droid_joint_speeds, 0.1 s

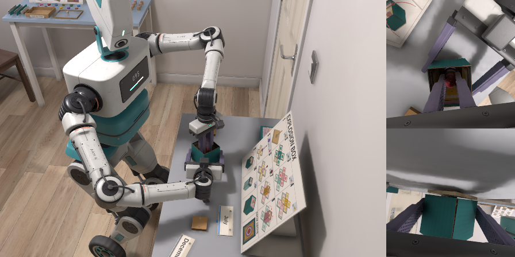R joints 58 38 -75 78 -38 67 -94, 434 -10 39, -30 90 -30, -95 -31 0, 111. L joints 105 8 -107 89 -75 74 -130, 438 -20 56, 1 -2 -100, -46 -89 2, 23. Torso joints 285. Base. Camera 792 -973 1046, -30 70 -65, 92 39 -1

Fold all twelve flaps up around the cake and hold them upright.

[-0.04, -0.02, -0.01, -0.04, -0.04, -0.02, -0.05, 0.16, 0.00, 0.00, 0.00, -0.01, 0.00, 0.00, -0.01, 0.90, 0.000, 0.000, 0.000, 0.00]
